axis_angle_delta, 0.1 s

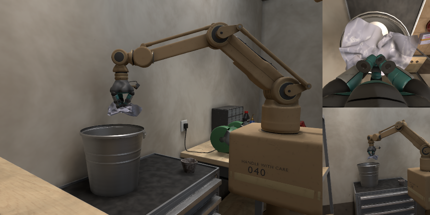R 442 -567 354, -1 0 -100, 50 87 0, 0, tips 0 -9 119, 9 5 119, -10 6 120. Camera 1140 211 445, -78 -62 -9, -62 78 0

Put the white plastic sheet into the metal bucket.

position: 5.0 -0.5 -1.9; rotation: -0.32 -0.95 0.04 0.4; gripper: 2.3; thumb: 0.0 2.7 -2.6; index: -2.8 -1.6 -3.5; middle: 3.0 -1.7 -3.7
